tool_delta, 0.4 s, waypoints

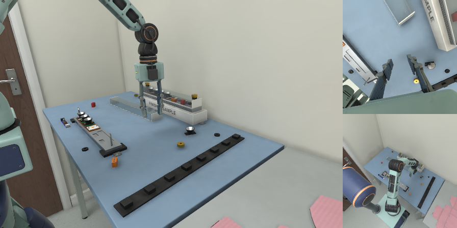R -87 262 768, 0 100 0, 92 0 39, 50. Base. Camera 355, -2 34 94, 100 4 0

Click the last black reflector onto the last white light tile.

R419617521499500515499
